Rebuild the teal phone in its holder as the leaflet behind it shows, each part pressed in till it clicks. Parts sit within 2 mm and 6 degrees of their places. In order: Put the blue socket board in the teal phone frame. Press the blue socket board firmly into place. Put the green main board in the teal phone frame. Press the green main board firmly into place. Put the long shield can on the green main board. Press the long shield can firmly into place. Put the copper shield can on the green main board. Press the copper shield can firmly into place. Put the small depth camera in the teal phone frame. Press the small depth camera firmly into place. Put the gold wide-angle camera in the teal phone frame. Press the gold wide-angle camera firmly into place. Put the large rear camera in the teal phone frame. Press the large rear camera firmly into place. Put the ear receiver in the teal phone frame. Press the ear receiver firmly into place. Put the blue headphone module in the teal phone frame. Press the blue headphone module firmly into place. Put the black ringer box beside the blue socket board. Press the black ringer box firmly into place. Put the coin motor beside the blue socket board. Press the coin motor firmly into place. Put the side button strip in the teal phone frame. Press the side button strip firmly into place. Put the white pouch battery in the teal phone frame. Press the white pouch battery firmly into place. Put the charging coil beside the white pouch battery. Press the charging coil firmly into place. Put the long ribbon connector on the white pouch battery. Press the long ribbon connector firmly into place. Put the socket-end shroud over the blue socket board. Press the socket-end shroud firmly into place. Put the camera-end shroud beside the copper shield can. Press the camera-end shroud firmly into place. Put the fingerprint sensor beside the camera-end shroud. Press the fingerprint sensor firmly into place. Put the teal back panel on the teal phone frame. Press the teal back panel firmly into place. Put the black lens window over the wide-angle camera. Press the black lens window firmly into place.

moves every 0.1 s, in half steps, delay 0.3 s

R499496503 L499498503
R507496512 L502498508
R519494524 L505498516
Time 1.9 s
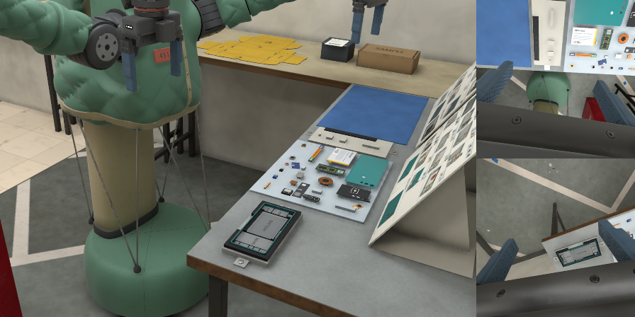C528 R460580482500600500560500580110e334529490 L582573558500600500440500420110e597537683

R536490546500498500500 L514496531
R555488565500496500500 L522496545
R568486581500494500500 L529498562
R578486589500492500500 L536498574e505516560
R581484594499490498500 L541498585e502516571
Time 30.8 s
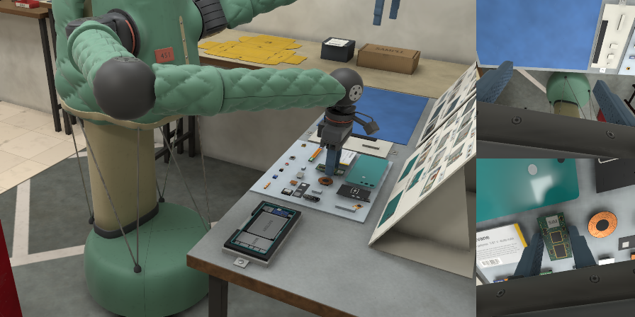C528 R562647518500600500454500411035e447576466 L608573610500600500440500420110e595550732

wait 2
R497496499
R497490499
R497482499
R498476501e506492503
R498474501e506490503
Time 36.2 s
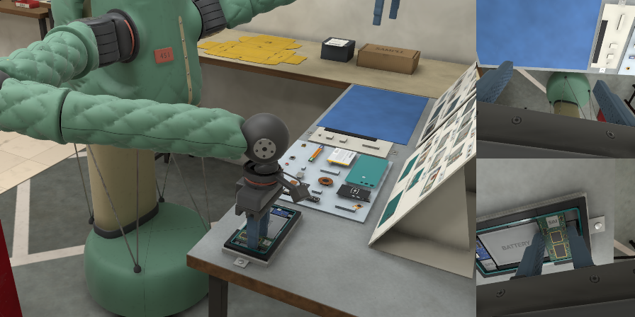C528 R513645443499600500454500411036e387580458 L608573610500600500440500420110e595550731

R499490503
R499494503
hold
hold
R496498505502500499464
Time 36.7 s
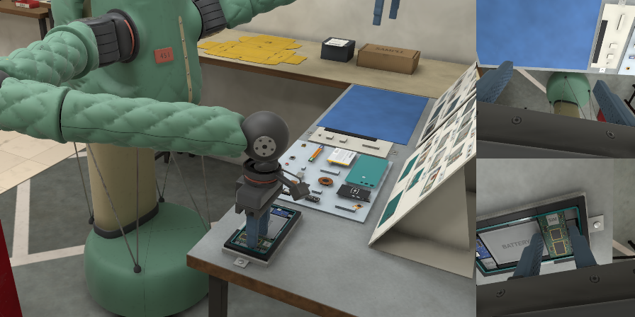C528 R513644443499600500454499411036e387580458 L608573610500600500440500420110e595550732

R494500506
hold
hold
R498500501
R498504501e513496499
Re513496499
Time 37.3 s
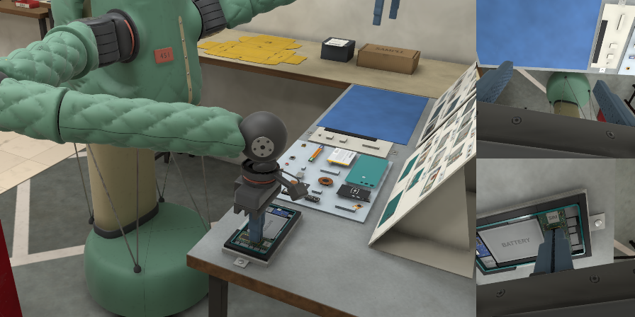C528 R512645443500600500454500411000e386581458 L608573610500600500440500420110e595550732

R499500503
hold
hold
R499506503
R499510503
R499516503
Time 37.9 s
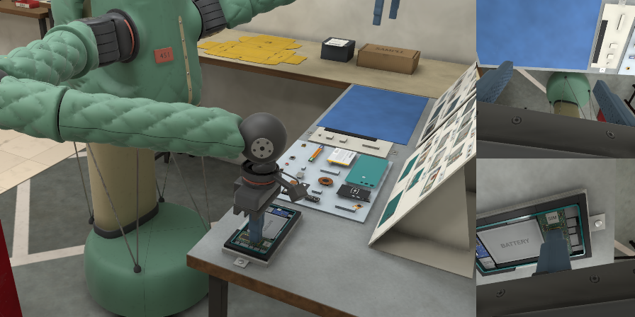C528 R512645443500600500454500411000e386580458 L608573610500600500440500420110e595550731

R498520501
R498526501
R498530501
hold
hold
R499508503
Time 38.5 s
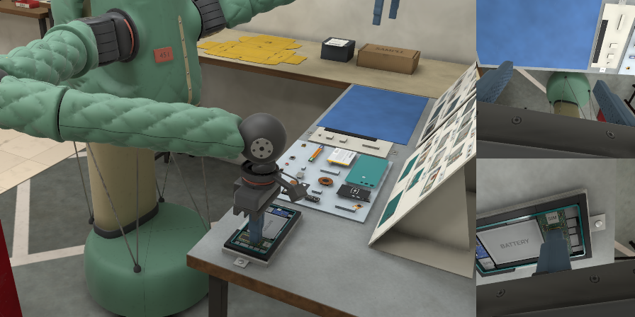C528 R512645443500600500454500411000e386580458 L608573610500600500440500420110e595550731

R501488506500502500524
R511466531500520500500
R521446560500540500500
R531444581500556500500
R537460590499562498500e548476499
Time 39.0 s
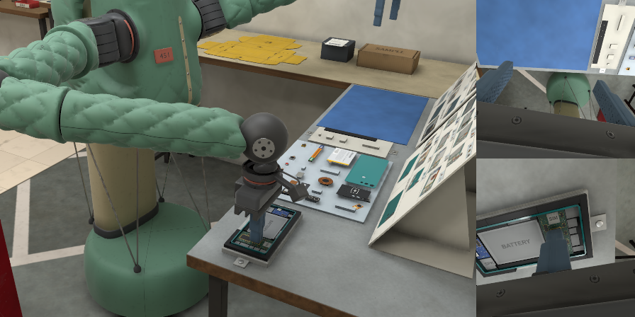C528 R513645444499600500452500412000e387580458 L608574609500600500440500420110e595551731

R539476593500564500500
R540482592500564500500
R542488596500566500500
R539492593500564500500
R538498596500564500500e569488503
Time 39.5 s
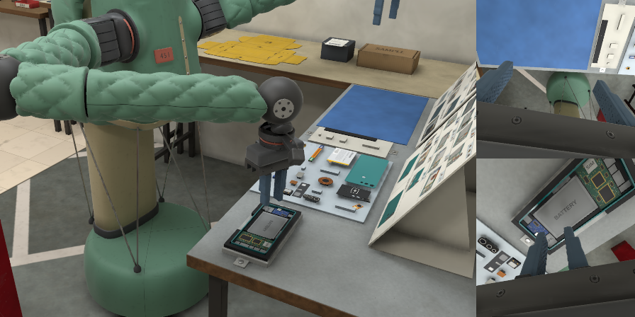C528 R522635465500600500414500448024e394575458 L608573610500600500440500420110e595550732

R541502597500564500500e575490505
R540506595500564500500e576494507
R539512593502562499500e575494509
R532516579502552499500e568500509
R528518567502544499500e563506509
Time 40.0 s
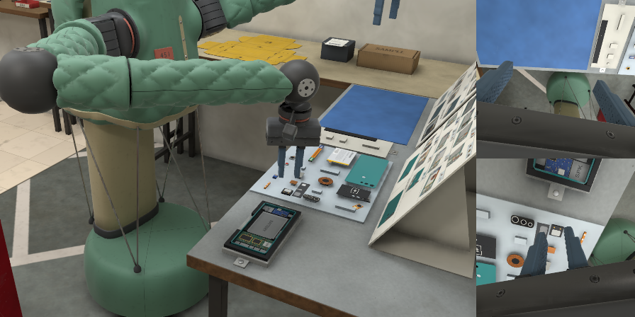C528 R533634490500600499400500505024e409571458 L608573610500600500440500420110e595550732

R518522547500530500500
R512522532500516500500
R506512518
R500504507
hold
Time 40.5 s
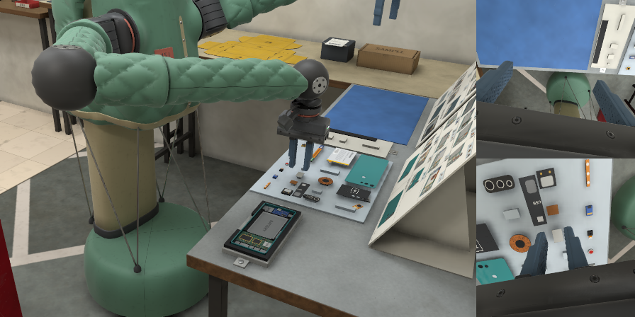C528 R540640508499600500410500543024e423570461 L608573610500600500440500420110e595550732

hold
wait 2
R496498498
hold
R496498498
hold
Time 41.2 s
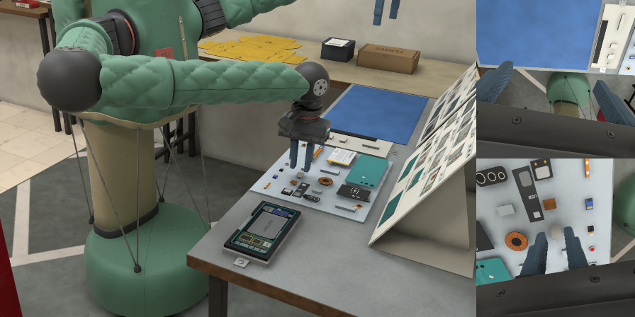C528 R541641509500600500410500544024e425571461 L608573610500600500440500420110e595550732

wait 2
R498510501500504500500
R498520501
R498522501499504498500
R497516499
R497508499500500500500
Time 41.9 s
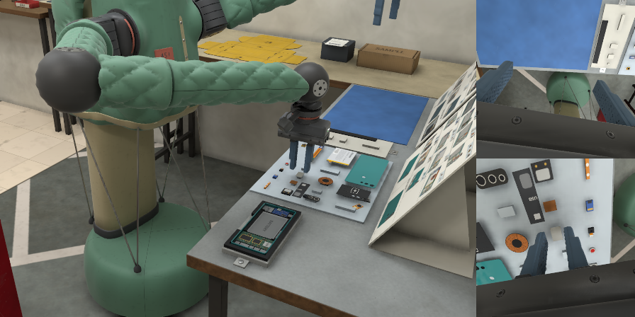C528 R541642509500600500410500545024e425571461 L608573610500600500440500420110e595550732

hold
hold
R498498501500500500497
R497498499500500500496
hold
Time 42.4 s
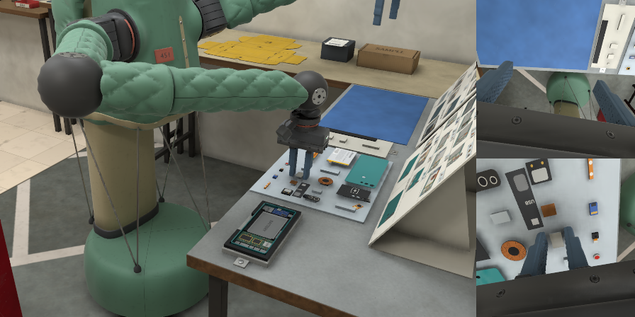C528 R541646509500600500411500546024e425573460 L608573610500600500440500420110e595550732

R497496499500500500497
hold
R498498501500500500497
hold
R498498501501500497497
hold
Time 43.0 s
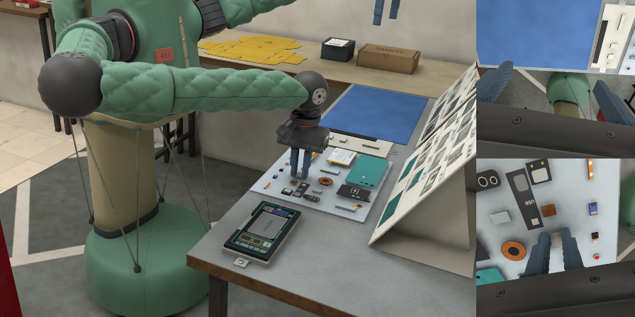C528 R541646509500600500411500546017e425573460 L608573610500600500440500420110e595550732

R497494499500500500500
R497488499500500500496
R498480501500500500508
R497474502
R497474499
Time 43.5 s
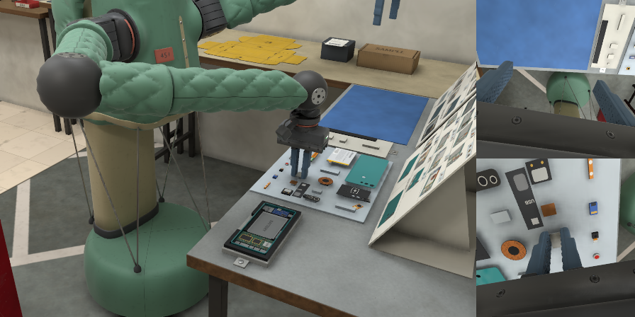C528 R541646509500600500411500546015e425573460 L608573610500600500440500420110e595550732

R497478499
hold
hold
hold
R493486488500492500500
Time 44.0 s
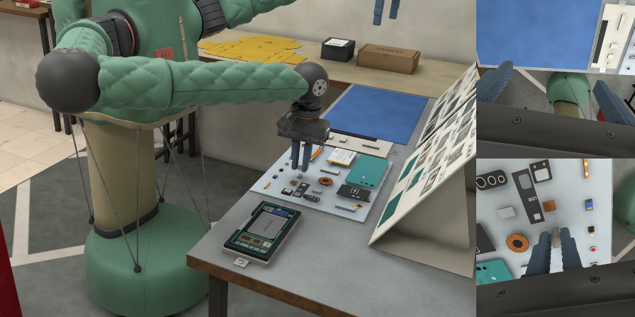C528 R541641509500600500411500546015e425571461 L608573610500600500440500420110e595550732

R484478472500480500500e485496497
R472472449500464500500e466498494
R463476429500450500500e451504492
R456480417500442500500e444512491
R452486410500436500500e442516492
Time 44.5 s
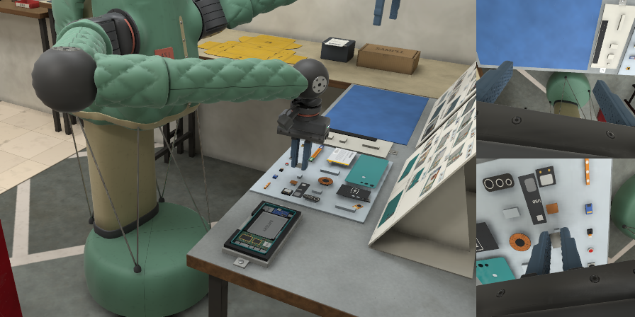C528 R540638506500600500408500540015e422570460 L608573610500600500440500420110e595550732

R453492407500434500500e443514494
R452496406500436500500e444514496
R453498407498438501500e450514497
R450500407498436501500
R453504407500436500500
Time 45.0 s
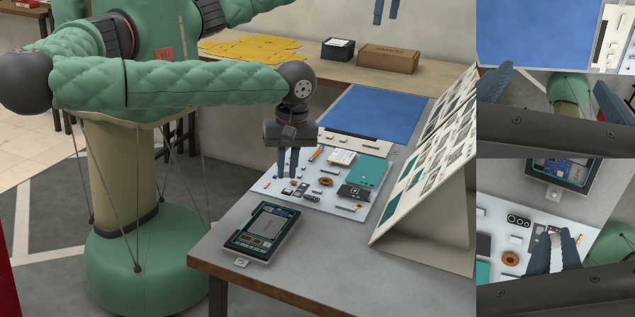C528 R529634485500600501401500487015e405572458 L608573610500600500440500420110e595550732

R454508409500436500500
R455514415500438500500
R459516422500442500500e475512501
R470518441499454498500
R477518458497468499500
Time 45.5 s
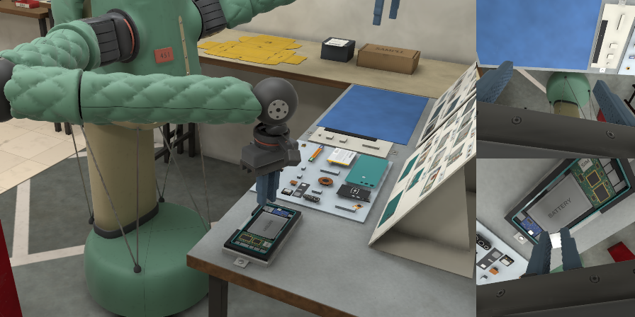C528 R517636460500600501424500435015e390576458 L608573610500600500440500420110e595550732

R486522476498480501500
R491522484500490500500
R496518493
R497514499
R499506503
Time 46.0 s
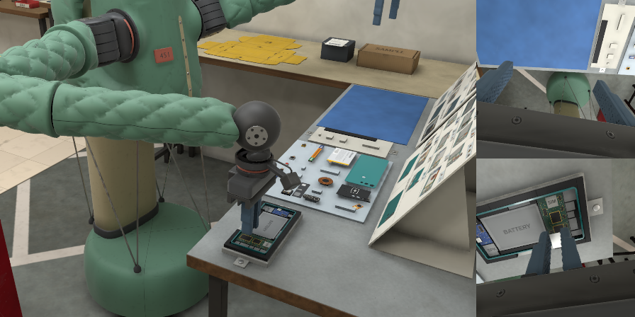C528 R509641445499600500453500412015e383579458 L608573610500600500440500420110e595550732

hold
hold
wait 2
R500496504
R501496506
hold
